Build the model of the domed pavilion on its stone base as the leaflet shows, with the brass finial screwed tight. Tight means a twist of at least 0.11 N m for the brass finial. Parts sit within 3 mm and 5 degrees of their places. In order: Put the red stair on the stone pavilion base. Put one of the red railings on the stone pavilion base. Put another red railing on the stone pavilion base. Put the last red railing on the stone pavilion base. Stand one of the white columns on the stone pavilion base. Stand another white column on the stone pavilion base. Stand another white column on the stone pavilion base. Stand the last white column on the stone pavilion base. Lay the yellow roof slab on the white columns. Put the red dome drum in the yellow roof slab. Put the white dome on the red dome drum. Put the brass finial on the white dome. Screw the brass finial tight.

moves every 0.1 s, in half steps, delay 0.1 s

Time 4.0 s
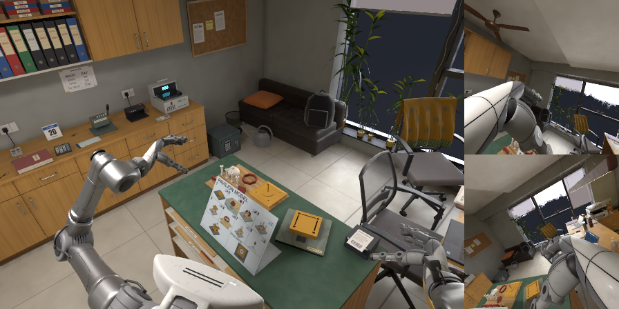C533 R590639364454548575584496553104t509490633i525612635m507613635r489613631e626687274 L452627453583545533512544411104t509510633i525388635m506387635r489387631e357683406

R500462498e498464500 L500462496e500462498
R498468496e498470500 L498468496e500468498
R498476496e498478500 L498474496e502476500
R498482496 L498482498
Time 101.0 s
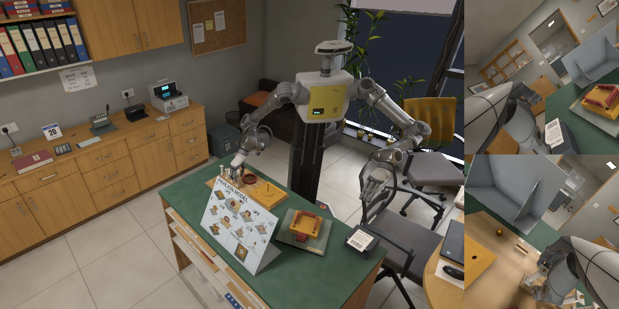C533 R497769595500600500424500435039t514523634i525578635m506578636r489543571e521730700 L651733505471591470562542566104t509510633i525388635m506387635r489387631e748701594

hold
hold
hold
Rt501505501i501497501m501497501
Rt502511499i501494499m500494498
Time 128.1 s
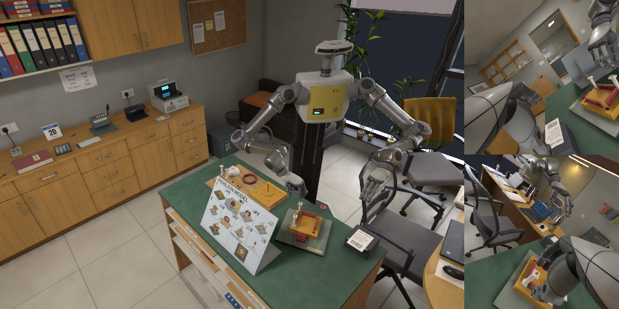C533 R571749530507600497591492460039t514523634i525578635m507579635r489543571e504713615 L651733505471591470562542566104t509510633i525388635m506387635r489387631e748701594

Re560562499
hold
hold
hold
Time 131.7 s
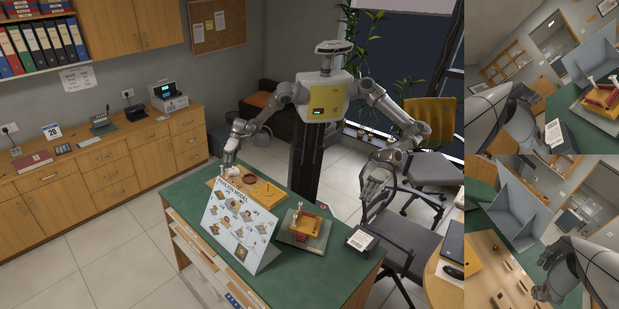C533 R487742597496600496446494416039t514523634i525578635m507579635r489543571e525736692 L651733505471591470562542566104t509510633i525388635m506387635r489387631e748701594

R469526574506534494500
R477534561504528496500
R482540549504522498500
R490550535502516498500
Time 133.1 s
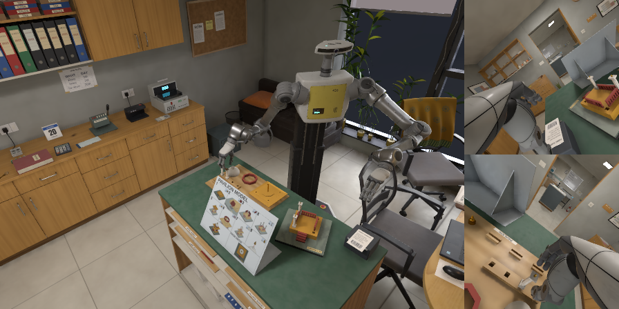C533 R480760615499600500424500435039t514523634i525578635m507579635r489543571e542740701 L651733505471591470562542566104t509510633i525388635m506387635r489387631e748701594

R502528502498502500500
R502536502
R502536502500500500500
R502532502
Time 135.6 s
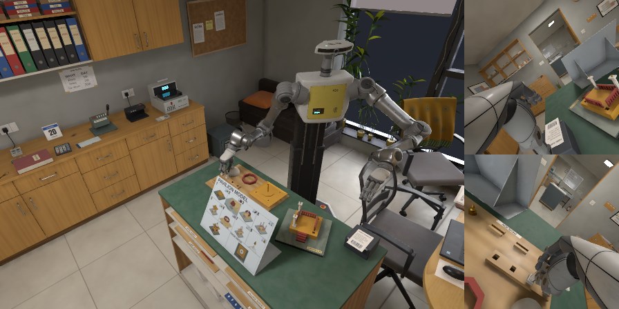C533 R480771615500600500424500435004t518546631i526567633m506566630r489543571e548743701 L651733505471591470562542566104t509510633i525388635m506387635r489387631e748701594

R500462500
R502454498
R506442490500496500500
R509434480500492500500
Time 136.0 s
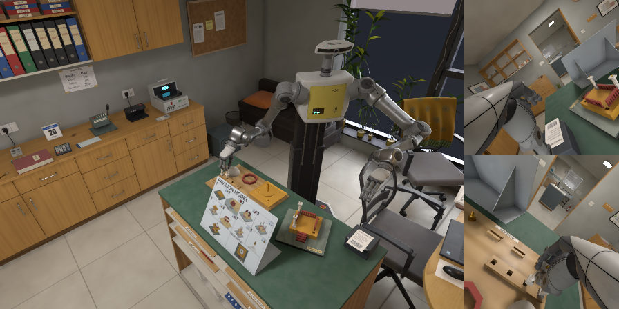C533 R480763614500600500424500435003t518546631i526567633m506566630r489543571e545742701 L651733505471591470562542566104t509510633i525388635m506387635r489387631e748701594

R514434465498486502500
R522444451498480502500
R529452433498474504500
R534458420496470504500
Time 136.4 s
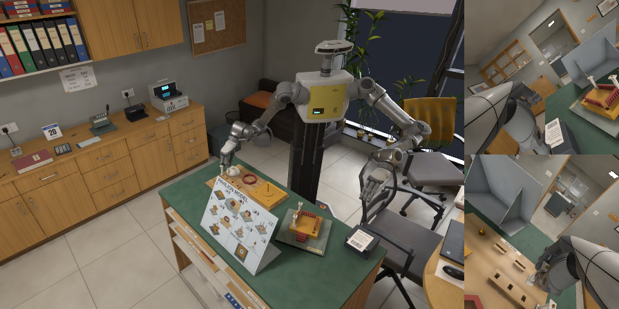C533 R483751605498600499432498427003t518546631i526567633m506566630r489543571e536740697 L651733505471591470562542566104t509510633i525388635m506387635r489387631e748701594

R540464412494466506500
R546468410492464508500
R550474410490464510500
R552476411488464511500
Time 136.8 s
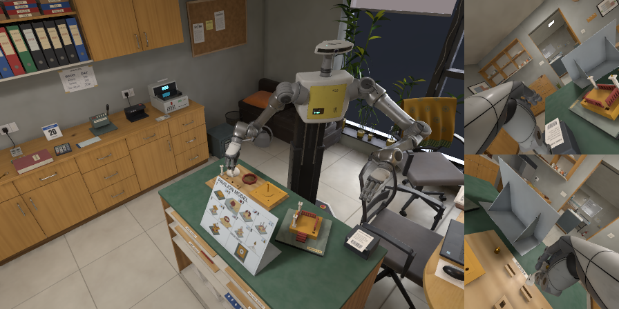C533 R491744587493600495451492413003t518546631i526567633m506566630r489543571e526739687 L651733505471591470562542566104t509510633i525388635m506387635r489387631e748701594

R554480413486462511500
R556482413488462511500
R558484415488462511500
R560484415488462509500
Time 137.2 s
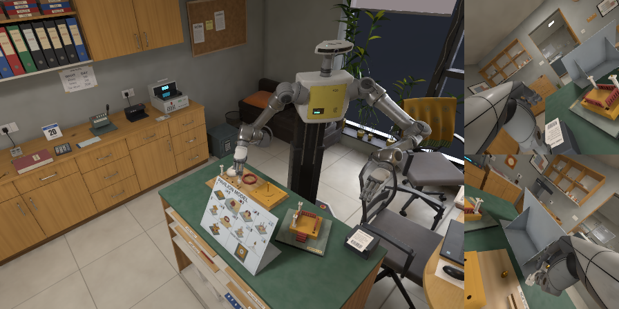C533 R502741568487598486477483404003t518546631i526567633m506566630r489543571e521739676 L651733505471591470562542566104t509510633i525388635m506387635r489387631e748701594

R562484415490462508500e485498435
R566486417492462508500e485496429
R570486419492460508500e485494429
R572488421490460506500e485492429
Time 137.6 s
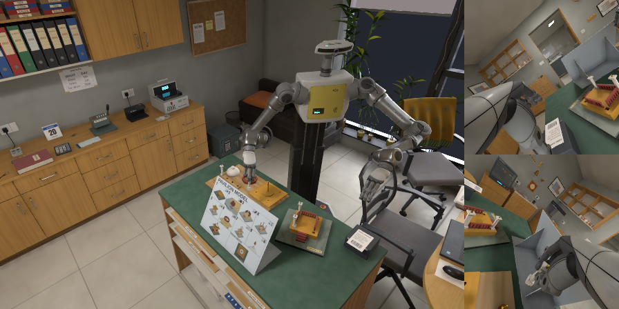C533 R515738550486596477504477403003t518546631i526567633m506566630r489543571e517738663 L651733505471591470562542566104t509510633i525388635m506387635r489387631e748701594

R574488420490460506500
R577490424492460506500
R579490426494462506500
R581492428496462506500
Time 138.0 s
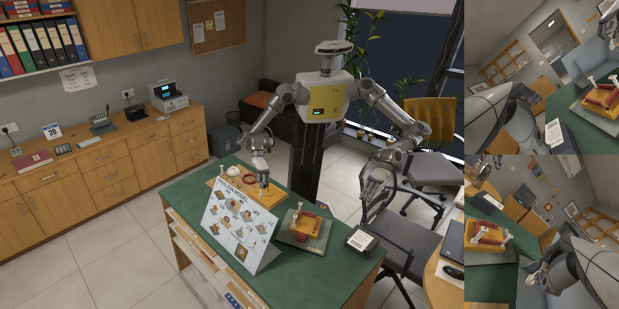C533 R530736533488594469533474409003t518546631i526567633m506566630r489543571e513735649 L651733505471591470562542566104t509510633i525388635m506387635r489387631e748701594

R583492430500462504500
R583494432504462502500
R583494434510462502500e509466395
R583494438514462501500
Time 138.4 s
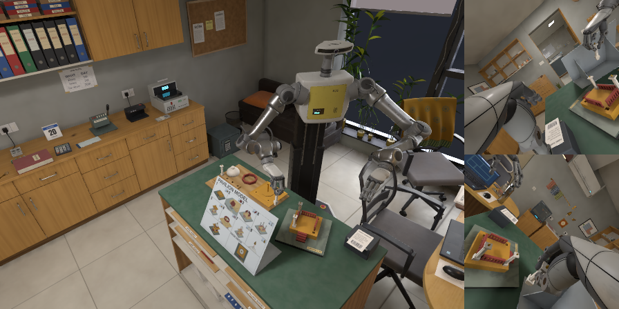C533 R546735518493595469556478420003t518546631i526567633m506566630r489543571e512730631 L651733505471591470562542566104t509510633i525388635m506387635r489387631e748701594

R583494442518464499500
R581498444520466499500
R582498446522468499500
R584500448522466497500
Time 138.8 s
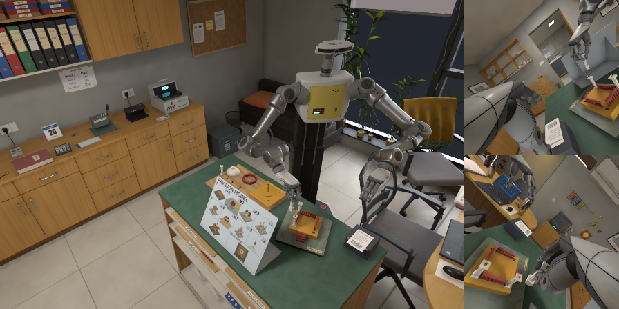C533 R562736506499598481575488435003t518546631i526567633m506566630r489543571e515721610 L651733505471591470562542566104t509510633i525388635m506387635r489387631e748701594

R584502452520466497500
R582506456516470499500
R572512465510474500500
R559520473506478500500
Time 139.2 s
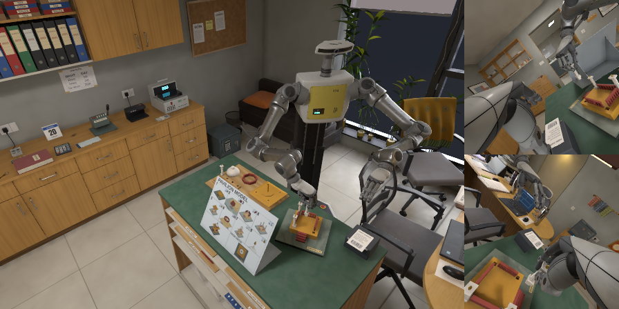C533 R579737496502600495588496452003t518546631i526567633m506566630r489543571e526713590 L651733505471591470562542566104t509510633i525388635m506387635r489387631e748701594

R541532482504484500500
R528542489502490500500
R516552495
R506558500
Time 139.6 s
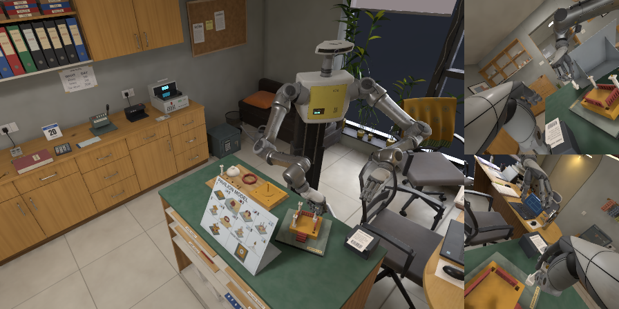C533 R587745492503600499592497461003t518546631i526567633m506566630r489543571e535710582 L651733505471591470562542566104t509510633i525388635m506387635r489387631e748701595

R502552502
R500536502
R500516504
R500504504
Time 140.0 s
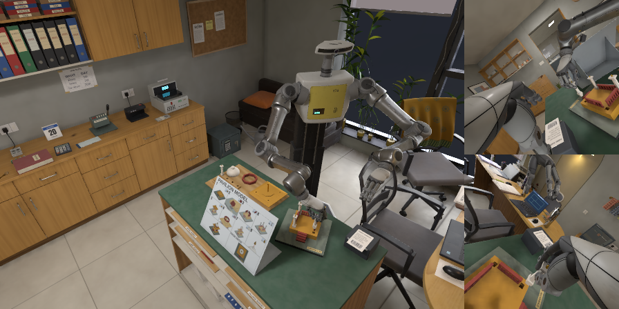C533 R587755492503600499592497461003t518546631i526567633m506566630r489543571e537714583 L651733505471591470562542566104t509510633i525388635m506387635r489387631e748701595

hold
hold
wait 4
R498502502502498498500
R498510502502496494500
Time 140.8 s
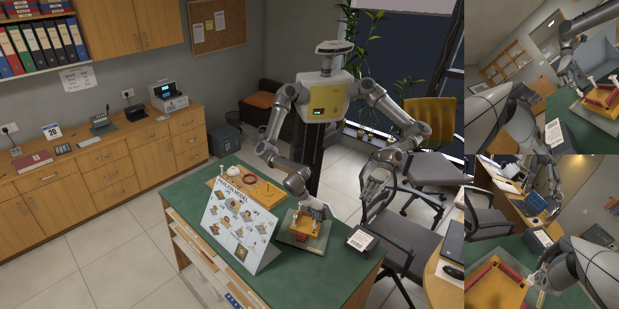C533 R587755492503600498592497461003t518546631i526567633m506566630r489543571e537714583 L651733505471591470562542566104t509510633i525388635m506387635r489387631e748701594

R500520502
R500528504
R500528504
R500522504
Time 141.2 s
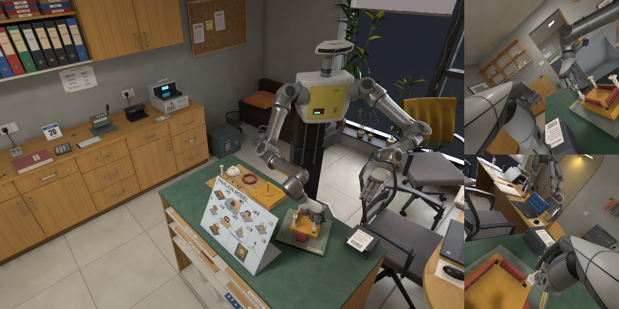C533 R587760492505600499593495463003t518546631i526567633m506566630r489543571e539715583 L651733505471591470562542566104t509510633i525388635m506387635r489387631e748701594

R502510502
hold
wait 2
R498498504
hold
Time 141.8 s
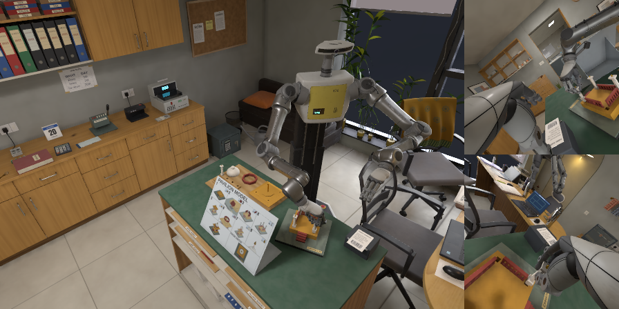C533 R587762492505600499593495463003t518546631i526567633m506566630r489543571e539716584 L651733505471591470562542566104t509510633i525388635m506387635r489387631e748701594

hold
hold
R502498502500502500500
hold
R500500504
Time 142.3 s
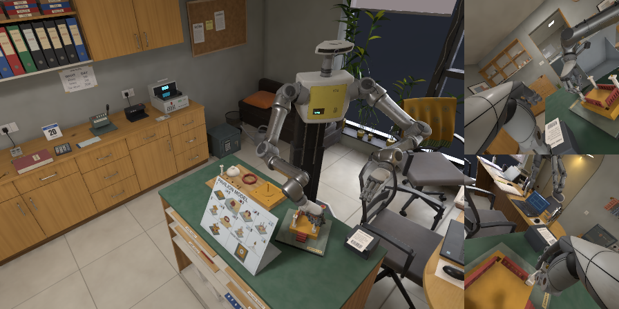C533 R587762492505600499593495462003t518546631i526567633m506566630r489543571e539716584 L651733505471591470562542566104t509510633i525388635m506387635r489387631e748701594

R500502504
R500502504
R500504502
R500504502
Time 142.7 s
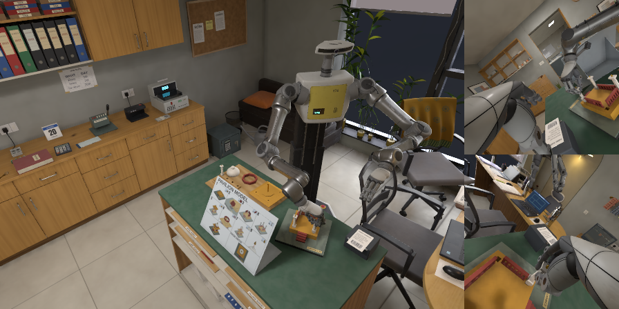C533 R587763492505600499592495462003t518546631i526567633m506566630r489543571e539716584 L651733505471591470562542566104t509510633i525388635m506387635r489387631e748701594

R500506502
R500506504
R500506504
R502504504
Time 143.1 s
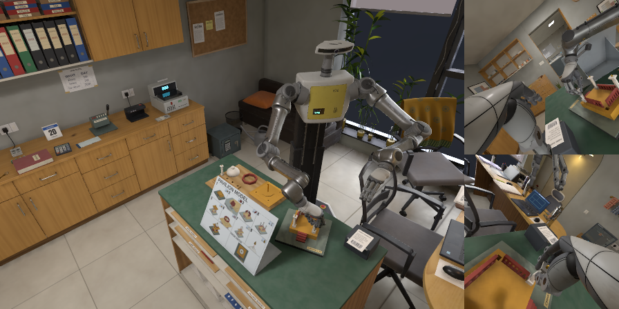C533 R587765492505600499592495462003t518546631i526567633m506566630r489543571e540717584 L651733505471591470562542566104t509510633i525388635m506387635r489387631e748701594

R502504502
hold
hold
R500498504
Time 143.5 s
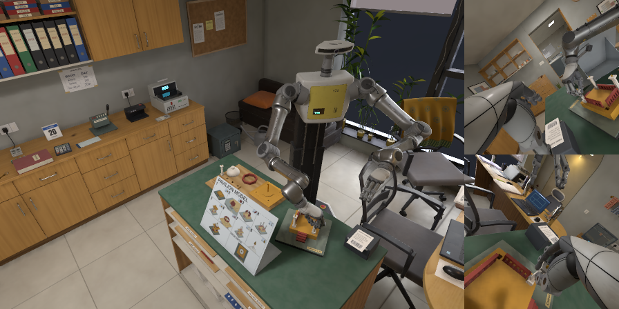C533 R587766492505600499592495462003t518546631i526567633m506566630r489543571e540717584 L651733505471591470562542566104t509510633i525388635m506387635r489387631e748701594

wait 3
Rt501505498i499497499m500498499
Rt500499500i500499500m500499500
Ri500501500m500501500
hold
R500498502t500499500i500501500m500502500
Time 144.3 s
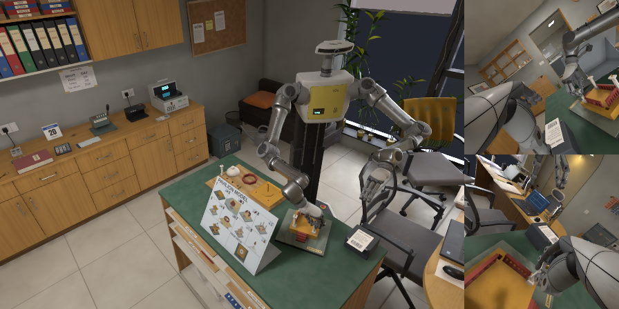C533 R587766492505600499592495462006t518545631i526568634m506566631r489543571e540717584 L651733505471591470562542566104t509510633i525388635m506387635r489387631e748701594

Ri500501500
Rt499494500i500506500m500506500
Rt497484502i500512501m500512503
Rt497482503m501512504
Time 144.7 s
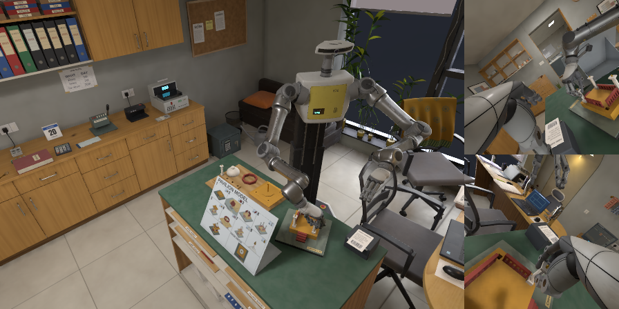C533 R587766492505600499592495462013t517542631i526572634m506571631r489543571e540717584 L651733505471591470562542566104t509510633i525388635m506387635r489387631e748701594

Rt497486502i500506501
Rt499492501m501503502
Ri499499501
Rm500499501
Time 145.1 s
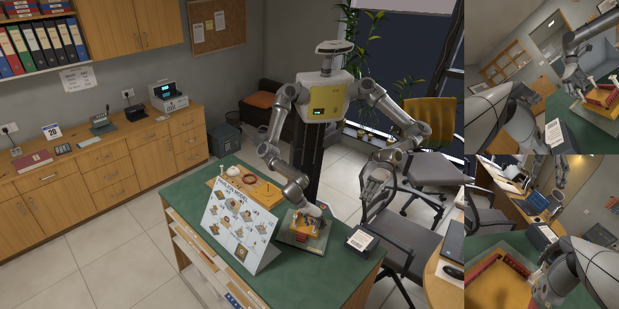C533 R587766492505600499592495462040t514525634i526580635m507581635r489543571e540717584 L651733505471591470562542566104t509510633i525388635m506387635r489387631e748701594

R500496502t500499500m500498500
R500494502i500499500m500498500
R500482502
R500468504
R500448504
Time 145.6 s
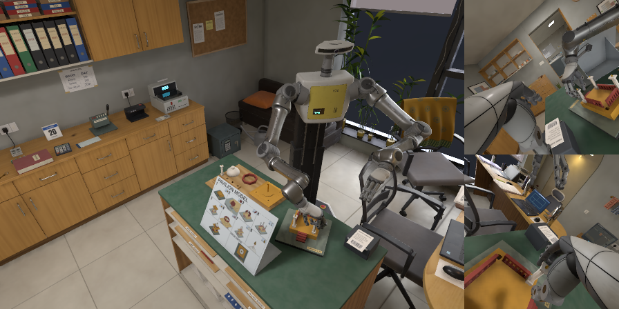C533 R587765492505600499592495462039t514523634i525579635m507579635r489543571e540717584 L651733505471591470562542566104t509510633i525388635m506387635r489387631e748701594

R500436504
R496432506
R493436512500502500500
R481444525498502500500
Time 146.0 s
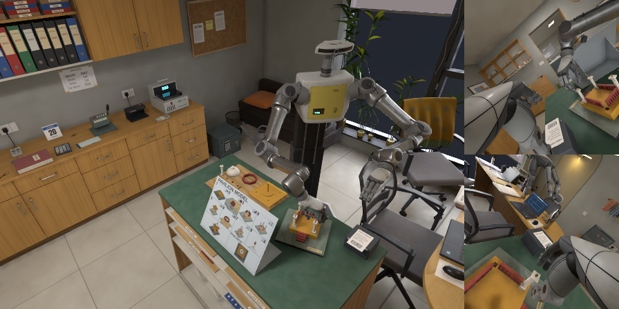C533 R587753492505600499592495462039t514523634i525579635m507579635r489543571e537714583 L651733505471591470562542566104t509510633i525388635m506387635r489387631e748701594

R472454537494504500500
R456462552490506500500e452518546
R447470565488506503500e445524561
R437478575484508503500
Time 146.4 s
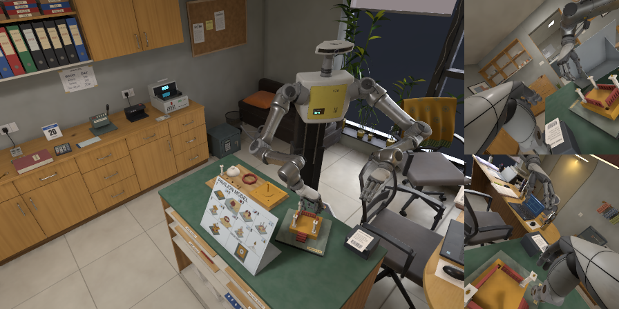C533 R581743499504600494591494459039t514523634i525579635m507579635r489543571e528715590 L651733505471591470562542566104t509510633i525388635m506387635r489387631e748701595

R432484581480508503500
R428488585478508505500
R428490587480508505500
R428492587486510505500
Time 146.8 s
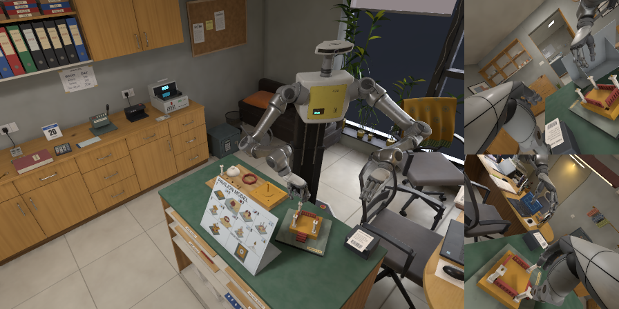C533 R568740514501598480589490455039t514523634i525579635m507579635r489543571e514720609 L651733505471591470562542566104t509510633i525388635m506387635r489387631e748701594

R428494587490510504500e455506602
R428496585498508504500e458498594
R428496583504508504500
R428496583508508504500
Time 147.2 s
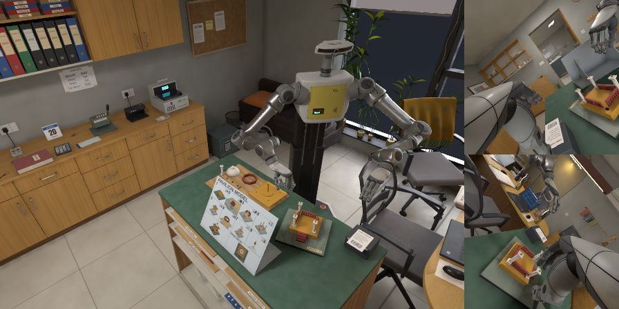C533 R553738531496596472586489450039t514523634i525578635m507579635r489543571e503722632 L651733505471591470562542566104t509510633i525388635m506387635r489387631e748701594

R426496582510508502500
R426498584514508501500e468472578
R426498584514510501500
R426498584514510499500
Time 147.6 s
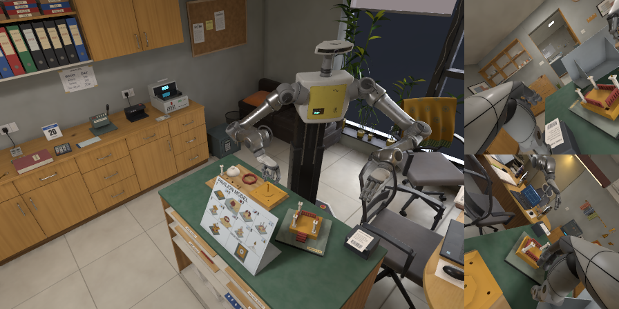C533 R538737548494597478583493445039t514523634i525578635m507579635r489543571e495716650 L651733505471591470562542566104t509510633i525388635m506387635r489387631e748701594

R426498584512508499500
R426502584510508500500
R426504584510508500500
R426504584510510500500e504482580
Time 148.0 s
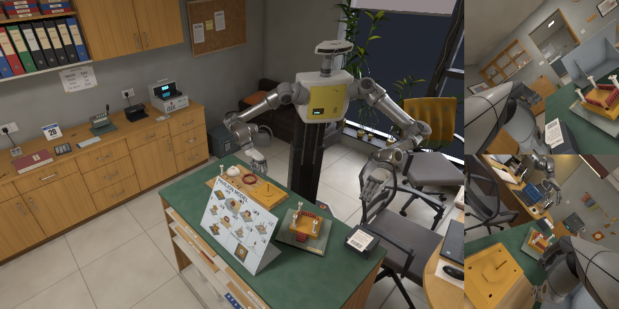C533 R523737565493599486580497440039t514523634i525578635m507579635r489543571e492710668 L651733505471591470562542566104t509510633i525388635m506387635r489387631e748701594

R426502584508510500500
R426504584508510500500
R424506586508508498500
R424508586506508498500
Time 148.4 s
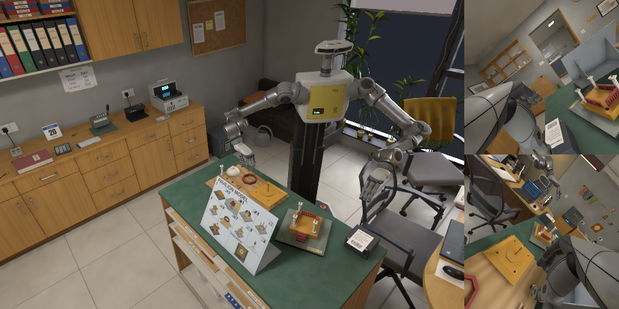C533 R508738582493599491575499434039t514523634i525578635m507579635r489543571e494707685 L651733505471591470562542566104t509510633i525388635m506387635r489387631e748701594

R426508584506510498500
R426510584506510498500
R426512584506508496500
R426516584506508496500
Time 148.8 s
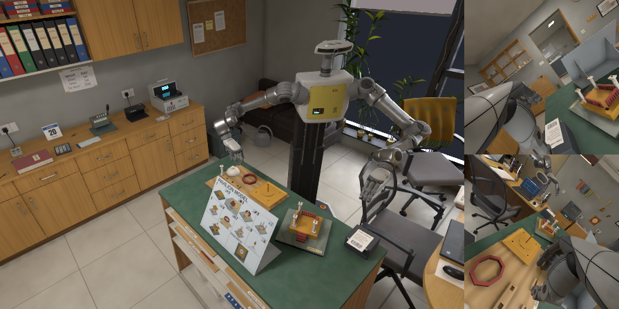C533 R493740599495600495571500430039t514523634i525578635m507579635r489543571e498703699 L651733505471591470562542566104t509510633i525388635m506387635r489387631e748701594

R430518581506508496500
R435522575506508496500
R443526567504508498500
R452534554504506498500
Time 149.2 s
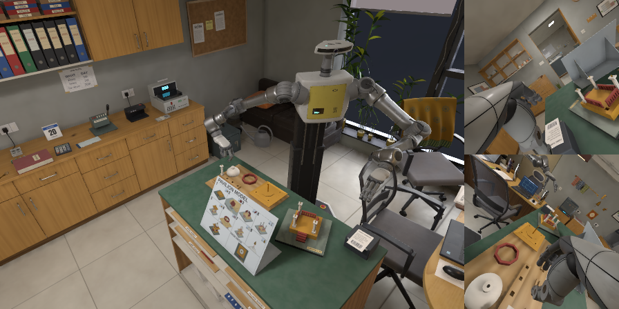C533 R478744615499600498567499426039t514523634i525578635m507579635r489543571e501701708 L651733505471591470562542566104t509510633i525388635m506387635r489387631e748701594

R464542542
R477548529502502500500
R489552517
R496544508500502502500
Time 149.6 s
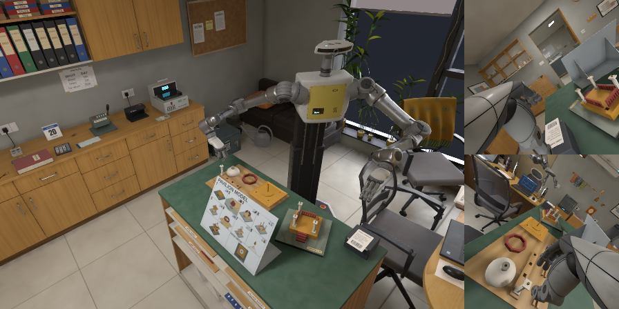C533 R470752624501600500565499424039t514523634i525578635m507579635r489543571e503702710 L651733505471591470562542566104t509510633i525388635m506387635r489387631e748701594

R500532506
R502514504
R502504502
hold
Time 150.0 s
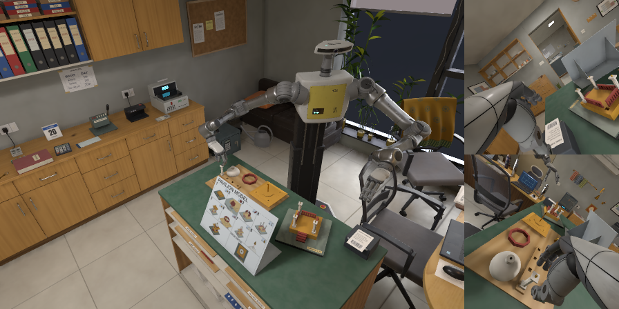C533 R470760625500600500565500424039t514523634i525578635m507579635r489543571e505705709 L651733505471591470562542566104t509510633i525388635m506387635r489387631e748701594

hold
R500512502
R500526502
R502540502
R502542502
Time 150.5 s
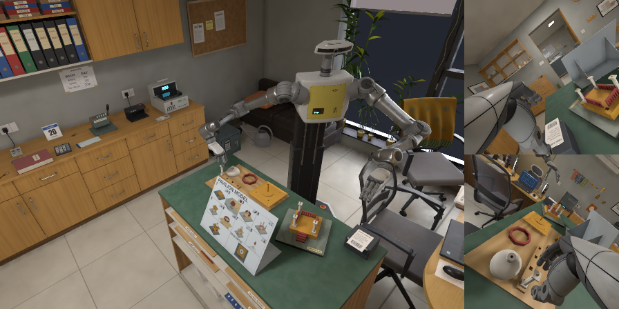C533 R469763625500600500565500424039t514523634i525578635m507579635r489543571e505707708 L651733505471591470562542566104t509510633i525388635m506387635r489387631e748701594

R502538502
R502526502
R502514504
hold
